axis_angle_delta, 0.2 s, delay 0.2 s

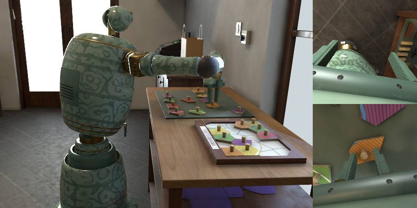R 483 -405 844, 0 0 -100, 98 -18 0, 36. L 348 255 491, -1 0 -100, 65 -76 0, 110. Base. Camera -758 -1239 1243, 68 68 -28, 71 -70 2

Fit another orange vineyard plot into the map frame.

right position: 0.0 0.0 -0.8; gripper: 0.0
left position: 0.0 0.0 0.0
base: 0.0 0.0 0.0
